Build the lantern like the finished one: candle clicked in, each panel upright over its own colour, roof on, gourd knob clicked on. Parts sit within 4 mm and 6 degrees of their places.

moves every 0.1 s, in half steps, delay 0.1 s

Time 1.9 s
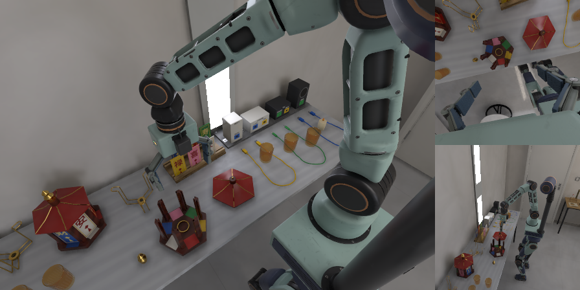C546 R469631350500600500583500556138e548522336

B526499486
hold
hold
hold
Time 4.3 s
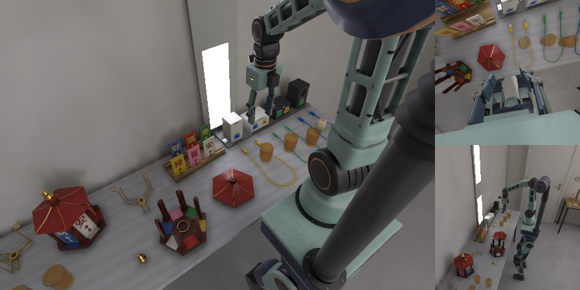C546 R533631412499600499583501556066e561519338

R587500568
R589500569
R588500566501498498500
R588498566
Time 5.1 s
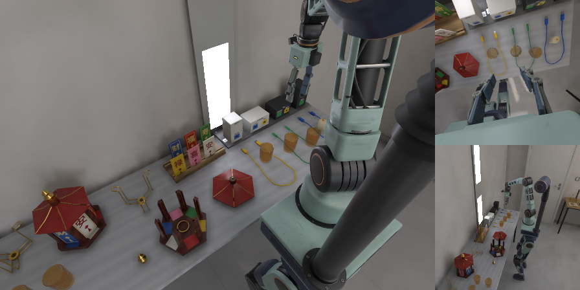C546 R572631441499600499582501557066e564524359

R585500567501498498500
R588502566
R588506566
R588516566
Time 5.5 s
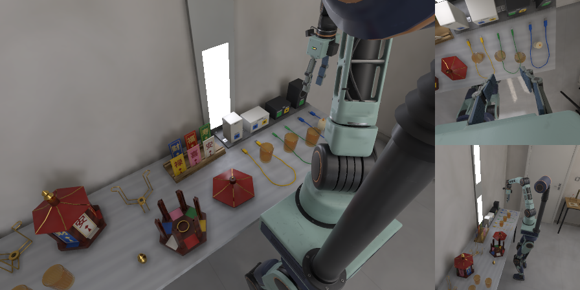C546 R591632455500600499582501558067e570530373

R584526564
R579540561503498499500
R574552557
R568566552
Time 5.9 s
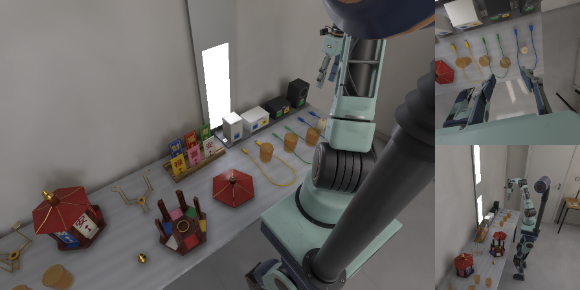C546 R609639469500600499581501558067e579541388

R561578548
R549590540
R540596531
R531602524
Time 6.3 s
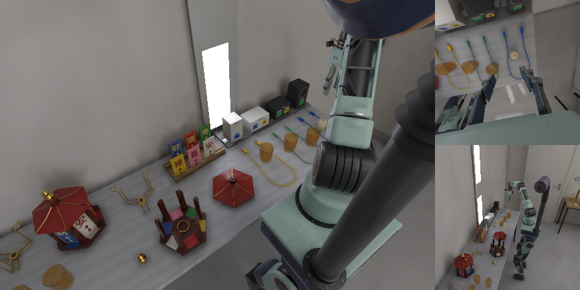C546 R622656478499600499581501558067e588557400

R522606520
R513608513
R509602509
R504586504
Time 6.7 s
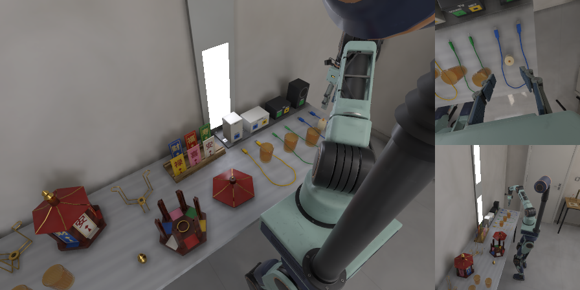C546 R626679481500600499581501558066e593572408

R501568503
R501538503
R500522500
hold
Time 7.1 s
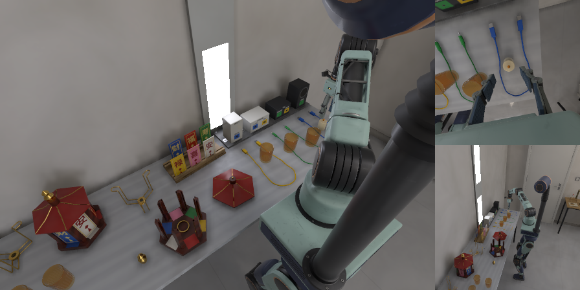C546 R627692482500600500581500558066e594581411

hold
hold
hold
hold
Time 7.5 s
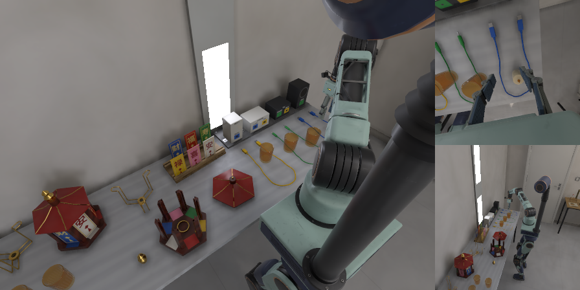C546 R627693482500600500581500558066e594581411

hold
hold
R517500493
R537502485
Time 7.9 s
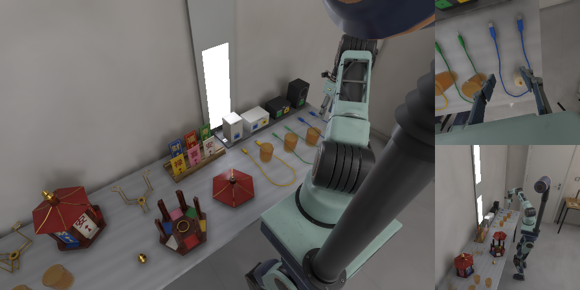C546 R627692482500600500581500558066e594581411

R550504476
R550506476
R537506483
R521506490
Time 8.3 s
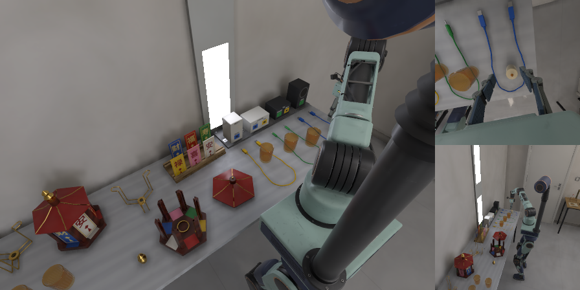C546 R637693477500600500581500558066e599581409

R508504497
R503502499
hold
hold
hold
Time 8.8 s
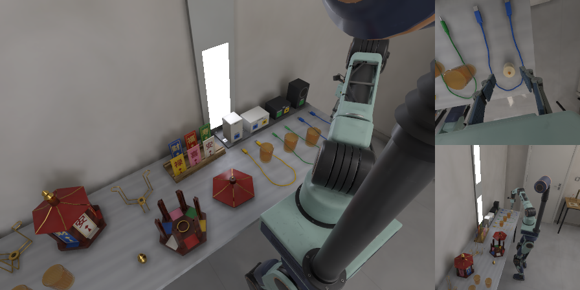C546 R639694476500600500581500558067e601582408

R504510497
R509524495
R512542495
R509552495
R504556496
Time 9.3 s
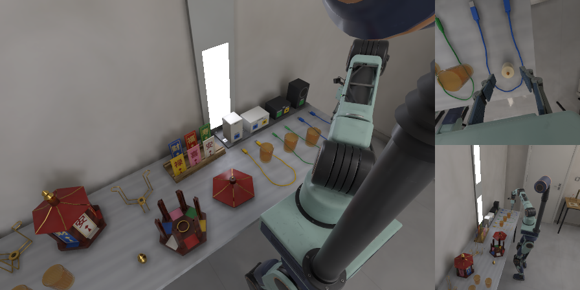C546 R640699475500600500581500558066e602585409

R501550498
R500536500
R500522500
R502510501
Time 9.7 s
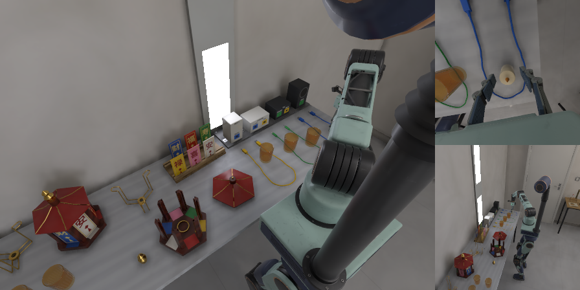C546 R641710475500600499581500558066e604592410

hold
hold
R498500499500500500460
R498500499500500500460
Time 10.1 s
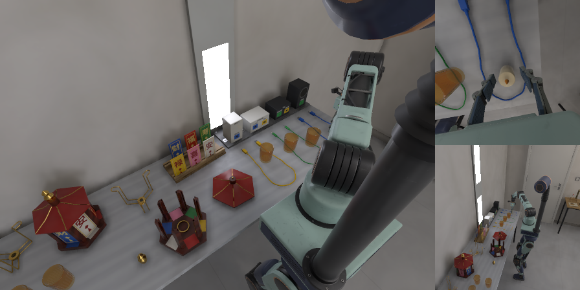C546 R641711475500600500581500558066e604593410

R500500500500500500460
R500500500500500500460
R500500500500500500460
hold
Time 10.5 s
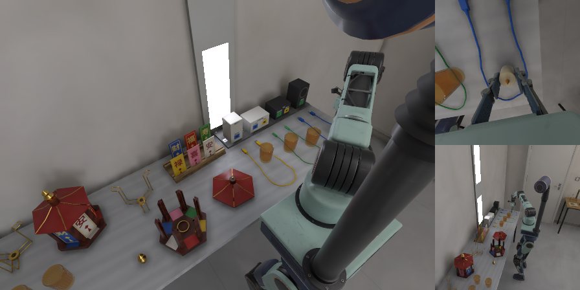C546 R641711475500600500581500558037e604593410

hold
hold
hold
hold
R500484500
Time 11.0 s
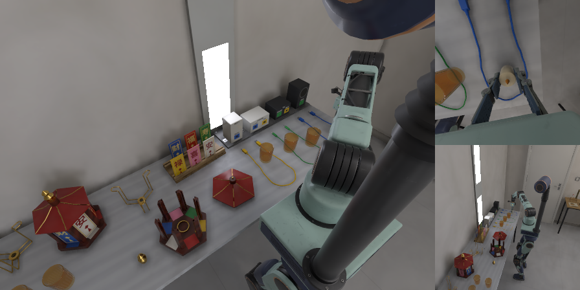C546 R641711475500600500581500558036e604593410

R500462500
R498432499
R493410496
R484396492500498500500
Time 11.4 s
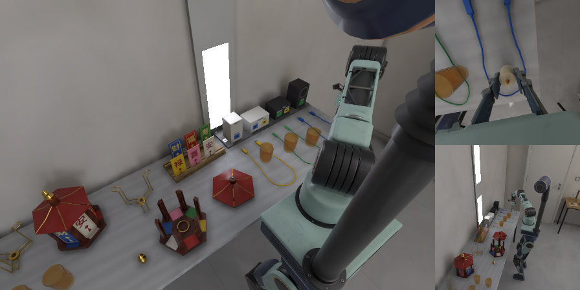C546 R641703475500600500581500558036e603587409

R471394486
R456398481497496501500
R444406474497496501500
R429422467497496501500
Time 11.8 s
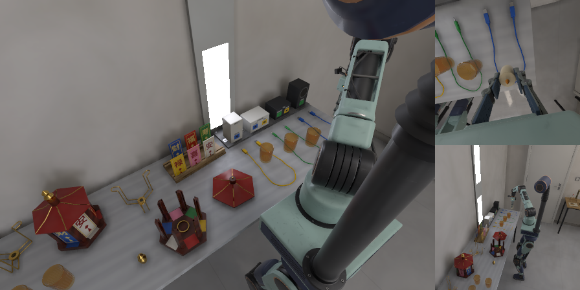C546 R635681472501600501580499560036e598568404

R419436460497496501500
R409452457499494502500
R404462455499494502500
R402476449497494501500
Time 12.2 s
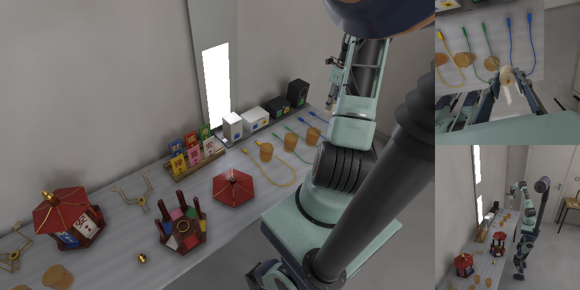C546 R618666464500600501578499562036e587550394

R401486449497494501500
R400494446499492502500
R401496447499494502500
R402498445497494501500
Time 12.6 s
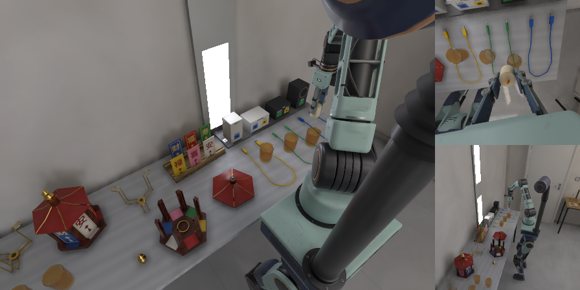C546 R596662453500600500575500566036e576538385

R402500445498494499500
R403502443500494500500
R406500442499494502500
R405500440499494502500
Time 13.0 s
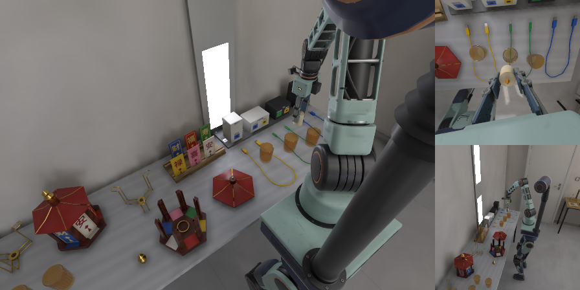C546 R575662441501600501572499570036e567531376

R405500440497492501500
R406500438497492501500
R406500438499494502500
R406500438499494502500
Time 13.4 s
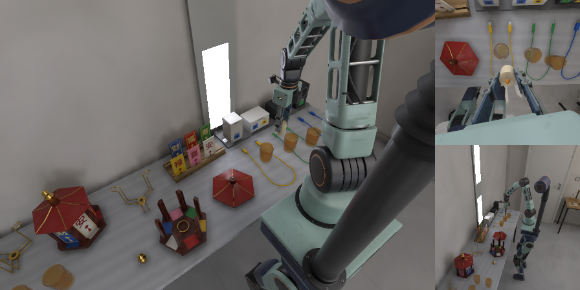C546 R554662428501600500568500573036e560527368

R407500436499494502500
R409500437499494502500
R409500435499494502500
R411500436497494501500
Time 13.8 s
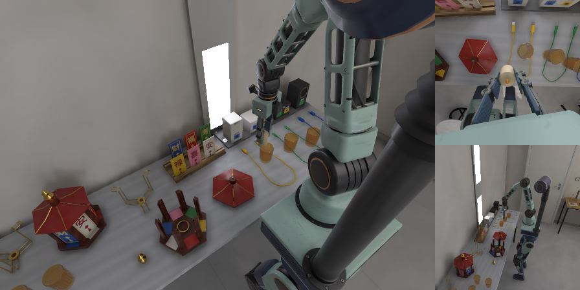C546 R534662414500600500565500576036e555524360

R410500433498492499500
R411500431500492500500
R411500431499494502500
R411500431499494502500
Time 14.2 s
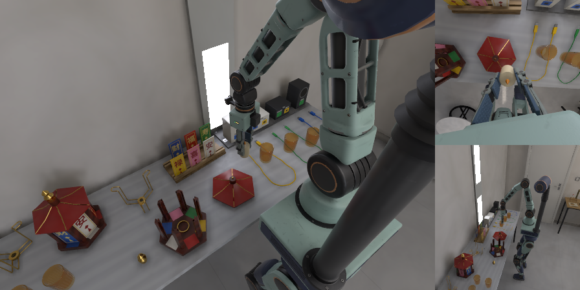C546 R514662399501600500561499580036e549524355

R413500432499494502500
R412500430499494502500
R413500428499492502500
R413500428497492501500
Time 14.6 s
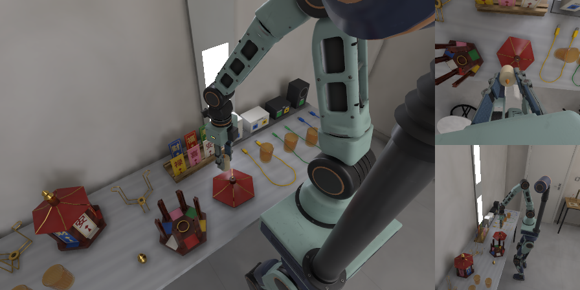C546 R495662384501600500557499582036e542524352

R415500429497494501500
R416502427499494502500
R416502427499492502500
R416504427499492502500
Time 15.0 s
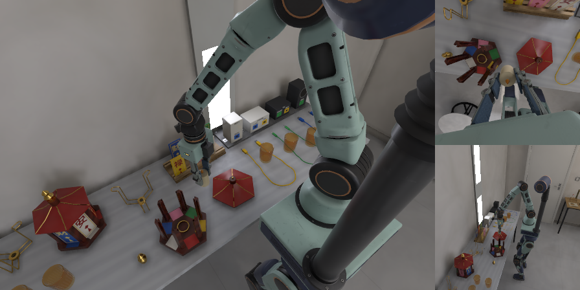C546 R476662368501600500553500585036e533527351

R419506429499494502500
R434508440499494502500
R451510455
R469512472499498502500
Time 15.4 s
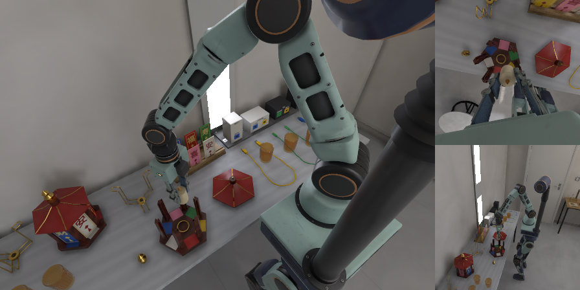C546 R460663353501600500548500588036e522531349

R487510487
R495504497
hold
R500500500
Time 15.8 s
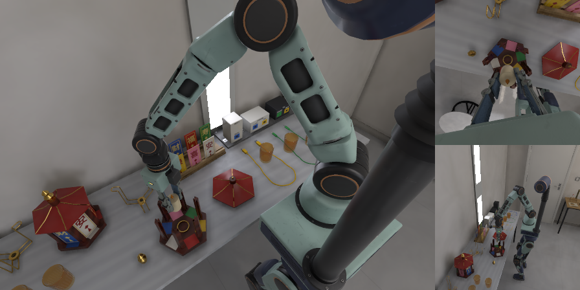C546 R455665349501600500547500588036e518533348

hold
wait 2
R500516500
R501536503
R501564503
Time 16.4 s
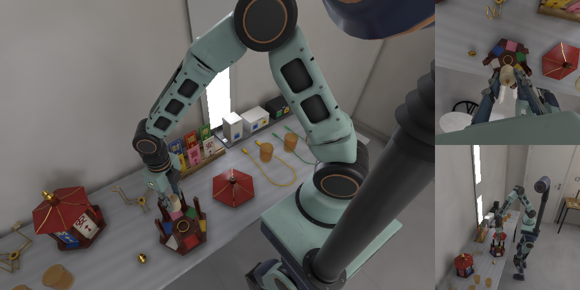C546 R455667349500600500547500588036e517534348

R500584500
R500594500
R500588500
R500570500
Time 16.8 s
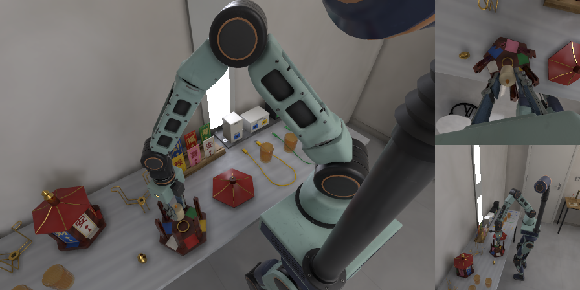C546 R455684349501600499547500588036e507542351

R501550498
R500530500
R500518500
R500508500
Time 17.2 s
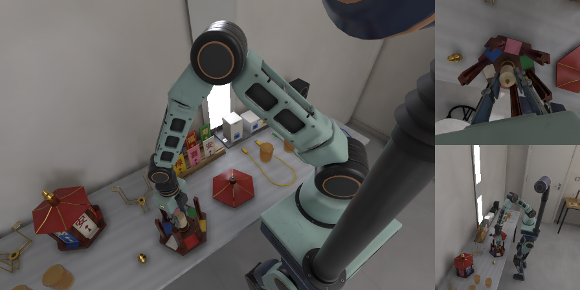C546 R456696349501600500547500588036e500549351

hold
hold
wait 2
R500506500
R499512502
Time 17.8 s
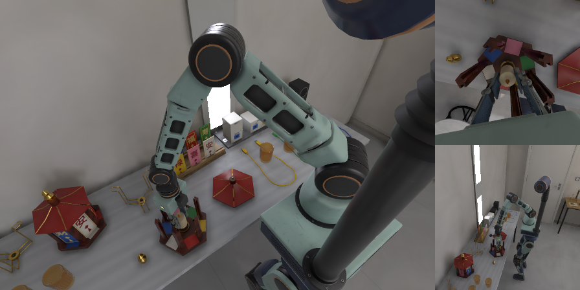C546 R456697349500600500547500588036e499550351

R499518502
R502520501
R500524500
R500524500
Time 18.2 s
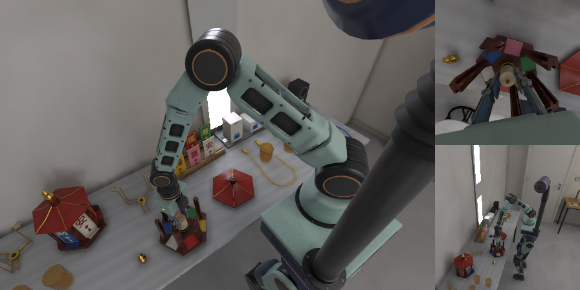C546 R456700349501600500548500588036e497552351

R500516500
R500506500
hold
hold
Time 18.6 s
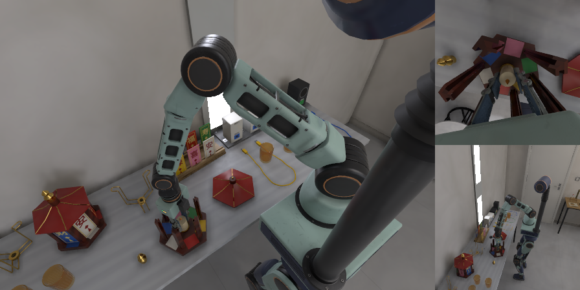C546 R456704349500600500547500588036e495554351

R500510500
R500520500
R500530500
R500538500
R501538498
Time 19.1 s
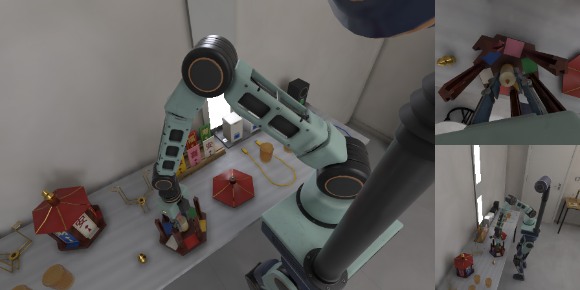C546 R456704349500600500547500588036e494555351

hold
hold
R501526498
R501514498
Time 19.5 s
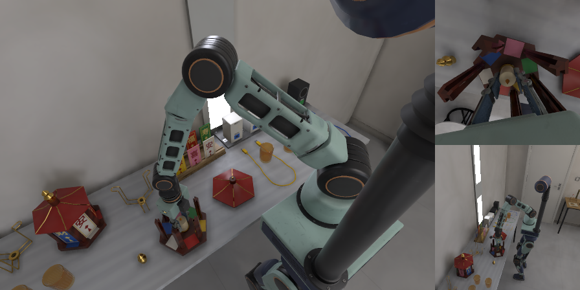C546 R456704349500600500547500588036e494555351

R501504498
R501496498
hold
R501494498
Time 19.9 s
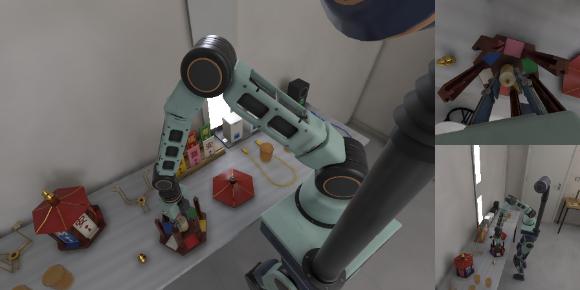C546 R456704349500600500548500588036e495554351

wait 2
R501496498
R501500498498500499522
hold
R500500500
hold
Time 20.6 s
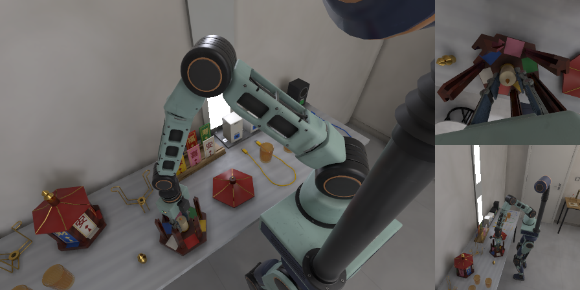C546 R456704349500600500547500588046e495554351

hold
hold
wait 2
R500482500
R500462500
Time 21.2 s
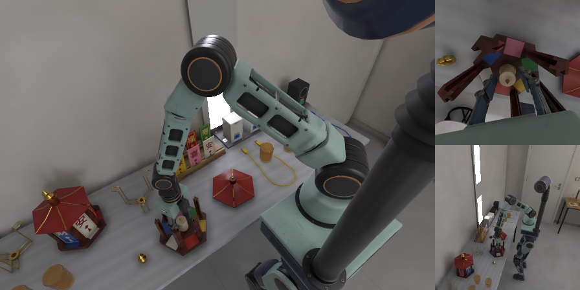C546 R456704349500600499547500588058e495555351

R500432500
R502410501
R502398501
R501402503501498498472
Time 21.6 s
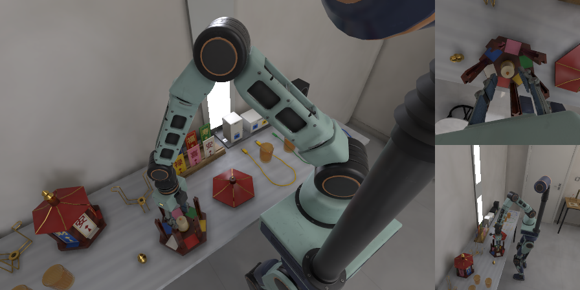C546 R455690349500600499548501588058e503545351

R497424523501488498500
R493452546499478497500
R490476564498470499500
R489490572500464500500
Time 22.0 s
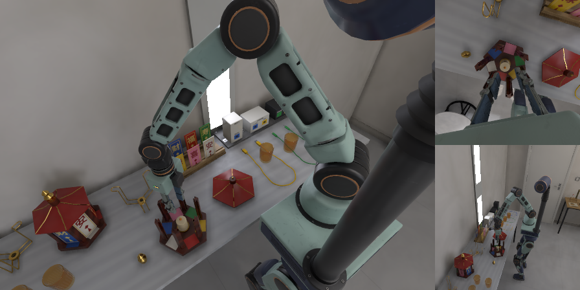C546 R455673354501600500540500592034e513537352

R490498571500464500500
R489500572500464500500
R490500573500464500500
R490498573502464501500
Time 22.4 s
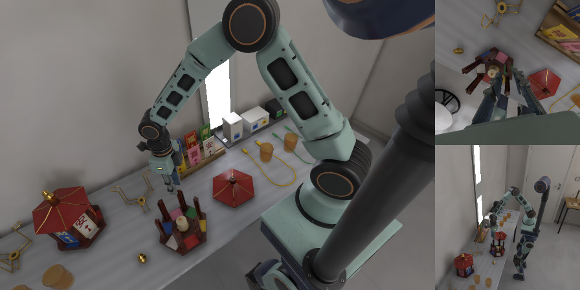C546 R453672370501600499514501599030e515540362

R490500571502464501500
R490502571500464500500
R490502571500464500500
R490502573502464501500
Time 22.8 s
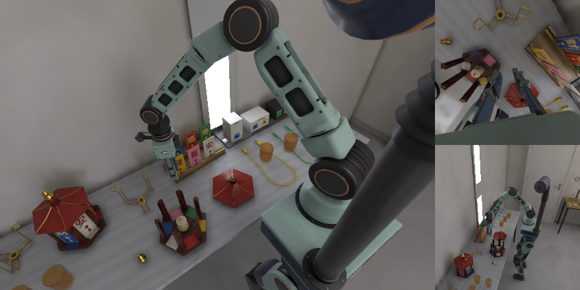C546 R450672385501600499487501599030e516544371

R490504571502464501500
R491506572500466500500
R490508571500466500500
R490512566502466501500
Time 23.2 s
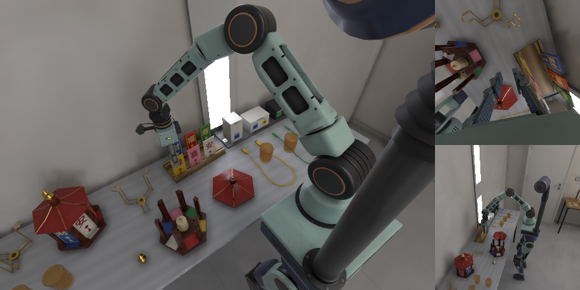C546 R448673401501600499461501592030e516551381

R492516552502472501500
R495516542500480500500
R497516525499488502500
R498514513
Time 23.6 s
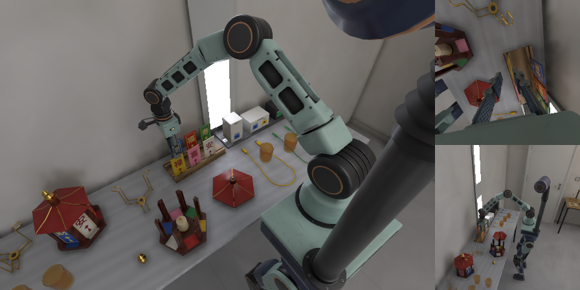C546 R447676413501600499442501582030e516558388

R499508502502498501500
hold
hold
hold
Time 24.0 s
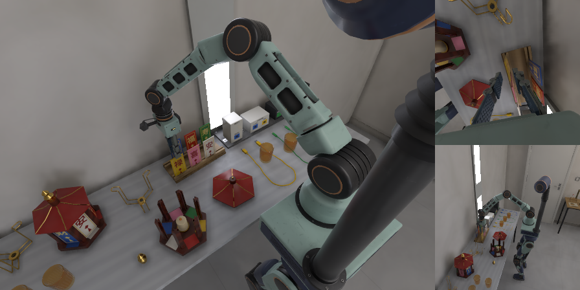C546 R446678414500600500440500580030e516559389

hold
R500516500
R497534501
R497550501
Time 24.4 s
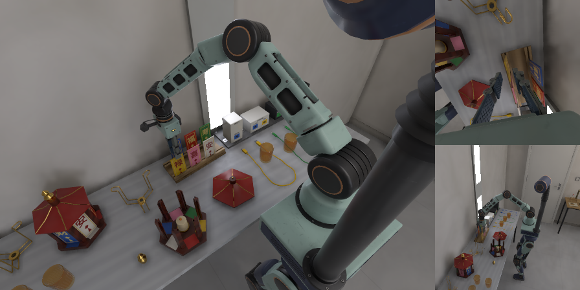C546 R446680414500600500440500580030e515560389

R498552499
R500542500
R500528500
R500514500
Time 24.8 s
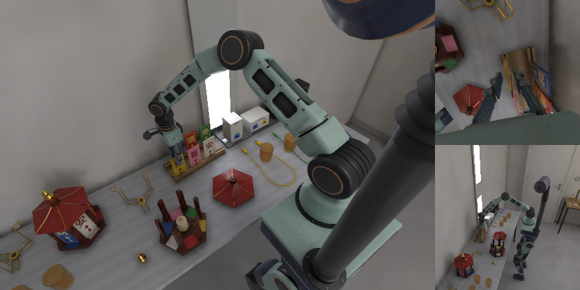C546 R446690415500600500440500580030e512566391

hold
hold
R500500500499500502470
hold
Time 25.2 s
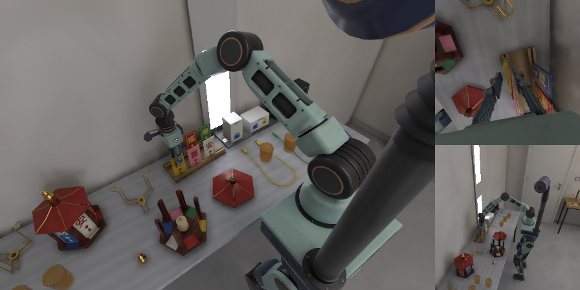C546 R446691414500600500440500580030e512567391

hold
hold
hold
hold
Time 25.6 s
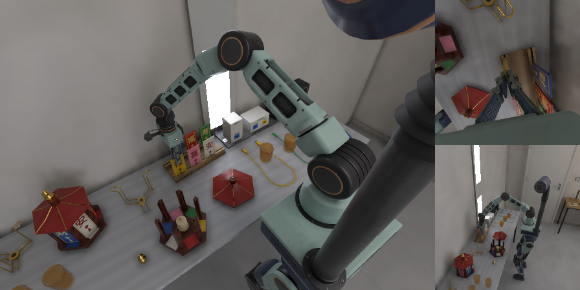C546 R446691414499600499440500580003e512566391

hold
hold
hold
hold
R500484500
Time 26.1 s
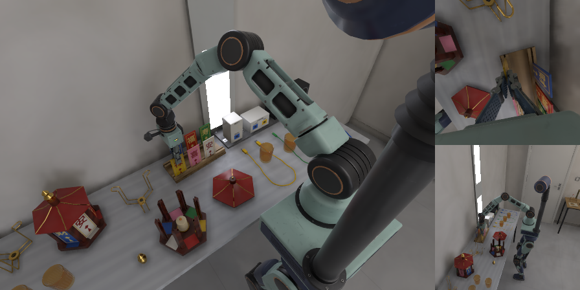C546 R446691414499600499440500580002e512566391

R500464500
R501436498501496498500
R502416496499490497500
R504400491498482499500
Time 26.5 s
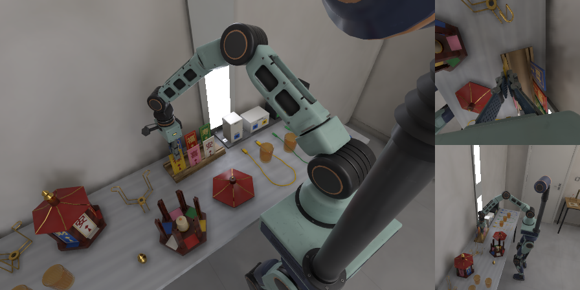C546 R446681414500600500438500579002e514562390

R509398482500472500500
R514400467500468500500
R519408452499468497500
R525422436499468497500
